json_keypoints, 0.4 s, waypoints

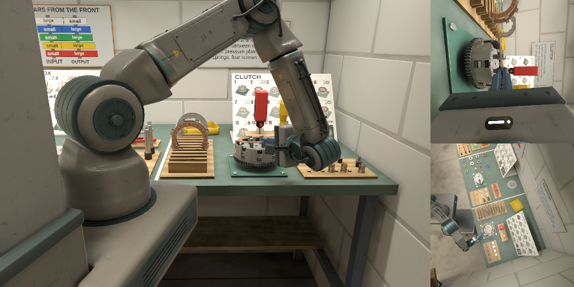R 519 -222 882, 74 65 -17, 13 11 99, 2. Base. Camera -351 -319 1155, 91 27 -31, 29 -96 1
{"arm": {"points": [429.7, -299.1, 902.7, 517.5, -222.7, 871.6, 520.4, -220.3, 893.3]}, "base": [0.0, 0.0, 0.000]}

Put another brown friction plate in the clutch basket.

{"arm": {"points": [430.0, -300.5, 896.2, 517.7, -224.0, 865.3, 520.5, -221.7, 885.4]}}
